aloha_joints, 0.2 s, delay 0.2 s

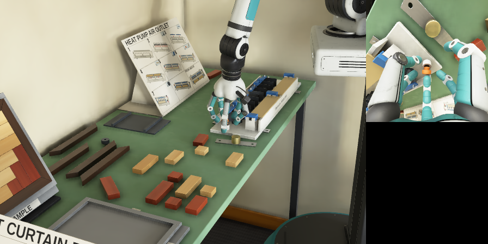R joints -30 34 128 -29 20 77, 422 165 55, 9 -14 -99, 94 -32 13, 40, tips 0 -31 147, 63 -20 147, 18 24 147, -13 18 144, -29 -9 146. Torso joints 741. Base. Camera 259 1653 688, 19 -90 -40, -98 -19 -3
[-0.529, 0.601, 2.231, -0.507, 0.340, 1.345, 0.25, 0.000, -0.031, 0.147, 0.063, -0.020, 0.147, 0.018, 0.024, 0.147, -0.013, 0.018, 0.144, -0.029, -0.009, 0.146, 0.741, 0.000, 0.000, 0.000]

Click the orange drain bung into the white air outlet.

[-0.425, 0.541, 2.232, -0.071, 0.372, 0.766, 0.29, 0.000, -0.031, 0.147, 0.045, -0.015, 0.147, 0.018, 0.025, 0.147, -0.018, 0.025, 0.146, -0.029, -0.010, 0.146, 0.741, 0.000, 0.000, 0.000]
